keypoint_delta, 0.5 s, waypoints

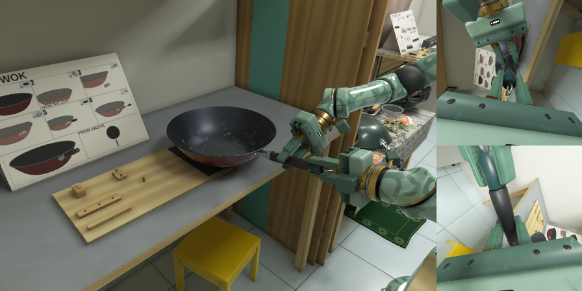R 167 433 674, -67 53 -52, -52 -84 -17, 23. L 223 409 614, -63 23 74, 16 97 -16, 22. Base. Camera 537, 0 50 87, 100 -1 0

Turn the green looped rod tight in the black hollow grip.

R500500500497496499503503501 L500499500479469493516531506 B499500501
